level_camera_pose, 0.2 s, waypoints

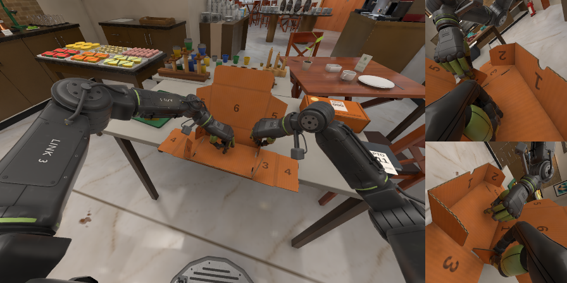R 179 419 407, 12 94 31, -92 -1 38, 0, tips 13 40 123, 17 52 124, 6 53 124, -10 41 58, -22 41 52. L 48 469 414, 15 99 -6, -95 16 27, 0, tips 21 -44 81, 18 -45 123, 6 -44 74, -10 -40 66, -22 -38 60. Base. Head 6 45. Camera 1284, 0 71 71, 100 0 0
R545605352512594531408499538000t500500500i500500500m500500500r500500500l500500500 L512617354515599494405516527000t500500500i500500500m500500500r500500500l500500500 B500500500 E500500

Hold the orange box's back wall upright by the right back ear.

R541608352522591535417498556000t508535481i502483491m499483489r500502498l501500501 L511621354514599495405515527000t501501500i500502499r500499500l501499500
